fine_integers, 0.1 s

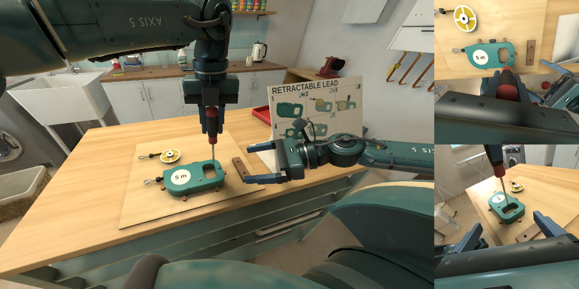R 337 -227 109, 51 77 -38, 83 -56 -1, 110. L 404 -140 205, 0 0 -100, -38 -92 0, 29. Base. Camera 109 -33 400, 73 -30 -62, -38 -93 0
33737,-22660,10892,-19863,-10462,-13198,10952,40362,-14021,20520,30788,-6080,-61,2878,0,0,0

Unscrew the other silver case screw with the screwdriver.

33742,-22653,10860,-19864,-10468,-13203,10952,40067,-13214,20506,28527,-13113,-65,41,2,1,1
